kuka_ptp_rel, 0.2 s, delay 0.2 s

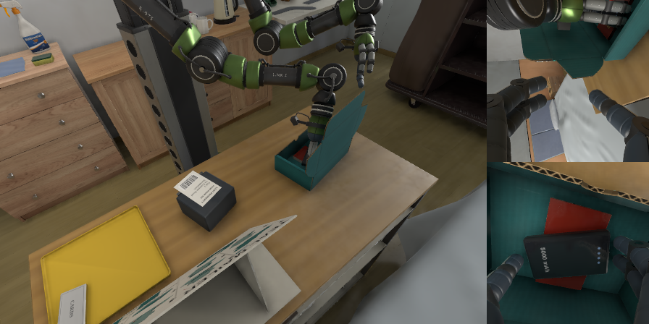R joints -34 36 52 -39 -97 -77, 599 42 853, 0 1 -100, -33 94 1, 104, tips 0 -61 145, 12 59 147, -12 60 147. L joints 23 17 101 28 -108 -73, 608 256 1034, 48 -79 -38, -14 36 -92, 48, tips 0 33 146, 12 -32 147, -12 -32 146. Torso joints 669. Base. Camera 867 -492 1430, -52 46 -72, 71 70 -8

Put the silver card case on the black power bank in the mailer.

R: PTP_REL {A1 0.34, A2 -2.18, A3 9.40, A4 -1.11, A5 -5.55, A6 -4.82}
R: GRIP(103.9)
L: GRIP(48.2)
